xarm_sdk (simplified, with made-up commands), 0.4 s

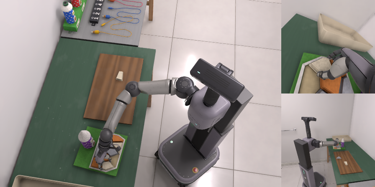R 639 -139 947, -5 35 -93, 99 15 0, 33, tips 13 9 105, 13 71 105, 5 37 53, -9 36 47. Base. Camera 700 300 2614, -26 -37 -89, -80 60 -1
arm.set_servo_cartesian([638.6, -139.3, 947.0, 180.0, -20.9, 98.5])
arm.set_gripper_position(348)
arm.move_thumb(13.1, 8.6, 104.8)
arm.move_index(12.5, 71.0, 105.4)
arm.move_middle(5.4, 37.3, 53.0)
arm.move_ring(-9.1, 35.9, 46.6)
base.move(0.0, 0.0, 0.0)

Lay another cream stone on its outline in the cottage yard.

arm.set_servo_cartesian([639.3, -139.3, 945.0, 180.0, -20.9, 98.4])
arm.set_gripper_position(190)
arm.move_thumb(12.0, 12.7, 104.4)
arm.move_index(12.5, 67.1, 105.4)
arm.move_middle(5.5, 37.4, 53.1)
base.move(0.2, 0.0, 0.0)
